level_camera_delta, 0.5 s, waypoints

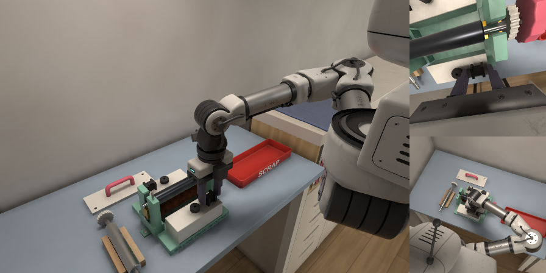R 15 465 499, -1 100 -1, 76 1 65, 42. Base. Camera 555, 0 50 87, 100 0 0

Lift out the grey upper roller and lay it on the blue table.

R498460502500506500500 B500500500
